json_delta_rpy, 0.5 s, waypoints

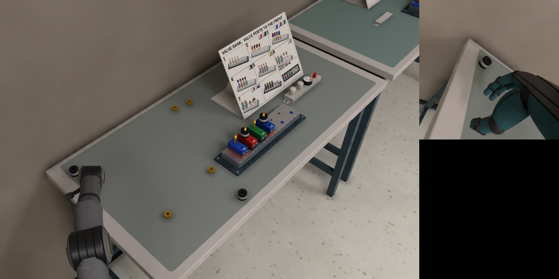R 619 -314 58, 1 0 -100, 92 -40 1, 43, tips 13 11 104, 20 67 105, 5 67 105. Base. Camera -254 36 1173, 48 -51 -71, -72 -69 0

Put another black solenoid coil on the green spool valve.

{"arm": {"position": {"x": 3.0, "y": -0.1, "z": -2.0}, "rotation": {"roll": 0.0, "pitch": 0.2, "yaw": 0.0}, "thumb": {"thumb_x": 0.1, "thumb_y": -0.2, "thumb_z": 0.0}, "index": {"index_x": -0.2, "index_y": 0.1, "index_z": 0.0}, "middle": {"middle_x": 0.0, "middle_y": 0.1, "middle_z": 0.0}}, "base": {"forward": 101.1, "left": -12.9, "turn_left": -0.2}}
